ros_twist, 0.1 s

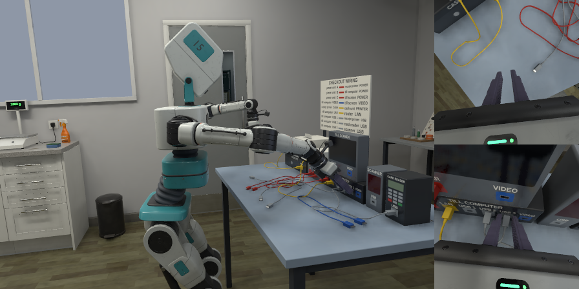R 717 -114 44, 69 12 -71, 17 -98 0, 26. L 410 383 143, 10 -2 -99, -20 -98 0, 22. Base. Camera 192 -1325 444, -1 99 -15, 100 0 -5

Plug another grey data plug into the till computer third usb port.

right_twist: {linear: {x: -0.022, y: -0.005, z: 0.016}, angular: {x: 0.02, y: -0.09, z: 0.00}}
right_gripper: {position: 0.026}
left_twist: {linear: {x: 0.000, y: 0.000, z: 0.000}, angular: {x: 0.00, y: 0.00, z: 0.00}}
left_gripper: {position: 0.022}
cmd_vel: {linear: {x: 0.000, y: 0.000}, angular: {z: 0.00}}
